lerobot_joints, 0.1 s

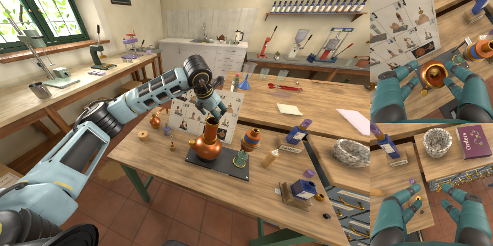R joints 72 107 -68 113 -101 62 -59, 449 -539 228, 54 -19 -82, -34 -94 0, 39, tips 19 -28 131, 19 28 131, -19 28 131, -19 -28 131. L joints 84 25 -64 94 -111 87 -60, 565 24 283, 43 -27 -86, -54 -84 -1, 49, tips 19 32 131, 19 -33 131, -19 -34 131, -19 33 131. Torso joints 681. Base. Head 16 41. Camera 134 20 589, 72 21 -66, 27 -96 0
{"right_j1.pos": 72.3, "right_j2.pos": 106.5, "right_j3.pos": -68.3, "right_j4.pos": 113.0, "right_j5.pos": -101.1, "right_j6.pos": 61.6, "right_j7.pos": -58.6, "right_grip.pos": 35, "right_thumb_x.pos": 18.6, "right_thumb_y.pos": -27.8, "right_thumb_z.pos": 131.1, "right_index_x.pos": 18.6, "right_index_y.pos": 27.6, "right_index_z.pos": 131.0, "right_middle_x.pos": -18.6, "right_middle_y.pos": 27.8, "right_middle_z.pos": 131.4, "right_ring_x.pos": -18.6, "right_ring_y.pos": -27.6, "right_ring_z.pos": 131.2, "left_j1.pos": 84.1, "left_j2.pos": 25.2, "left_j3.pos": -64.2, "left_j4.pos": 93.6, "left_j5.pos": -111.0, "left_j6.pos": 87.5, "left_j7.pos": -59.7, "left_grip.pos": 44, "left_thumb_x.pos": 18.6, "left_thumb_y.pos": 32.5, "left_thumb_z.pos": 131.1, "left_index_x.pos": 18.6, "left_index_y.pos": -32.6, "left_index_z.pos": 131.5, "left_middle_x.pos": -18.6, "left_middle_y.pos": -33.6, "left_middle_z.pos": 131.2, "left_ring_x.pos": -18.6, "left_ring_y.pos": 33.1, "left_ring_z.pos": 130.9, "t1.pos": 680.5, "forward.pos": 0.0, "left.pos": 0.0, "turn_left.pos": 0.0, "pan.pos": 15.9, "tilt.pos": 41.1}

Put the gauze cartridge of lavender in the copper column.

{"right_j1.pos": 72.3, "right_j2.pos": 106.5, "right_j3.pos": -68.3, "right_j4.pos": 113.0, "right_j5.pos": -101.1, "right_j6.pos": 61.7, "right_j7.pos": -58.5, "right_grip.pos": 35, "right_thumb_x.pos": 18.7, "right_thumb_y.pos": -27.9, "right_thumb_z.pos": 131.1, "right_index_x.pos": 18.6, "right_index_y.pos": 27.7, "right_index_z.pos": 131.0, "right_middle_x.pos": -18.6, "right_middle_y.pos": 28.0, "right_middle_z.pos": 131.4, "right_ring_x.pos": -18.6, "right_ring_y.pos": -27.8, "right_ring_z.pos": 131.2, "left_j1.pos": 84.8, "left_j2.pos": 31.5, "left_j3.pos": -62.7, "left_j4.pos": 94.4, "left_j5.pos": -111.4, "left_j6.pos": 89.2, "left_j7.pos": -57.1, "left_grip.pos": 27, "left_thumb_x.pos": 18.6, "left_thumb_y.pos": 21.5, "left_thumb_z.pos": 131.1, "left_index_x.pos": 18.6, "left_index_y.pos": -20.6, "left_index_z.pos": 131.5, "left_middle_x.pos": -18.6, "left_middle_y.pos": -21.6, "left_middle_z.pos": 131.2, "left_ring_x.pos": -18.6, "left_ring_y.pos": 21.1, "left_ring_z.pos": 130.9, "t1.pos": 680.5, "forward.pos": 0.0, "left.pos": -0.1, "turn_left.pos": 0.0, "pan.pos": 15.8, "tilt.pos": 41.1}
